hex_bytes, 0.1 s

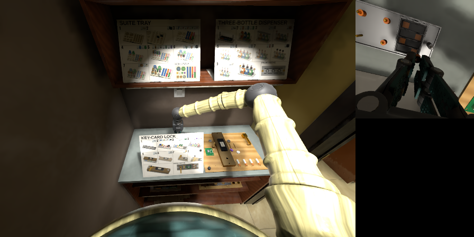R 1 747 655, 0 100 0, 100 0 4, 11. Base. Camera 846, 0 65 76, 100 0 0

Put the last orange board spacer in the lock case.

7F36D07F6800800800F29800800800
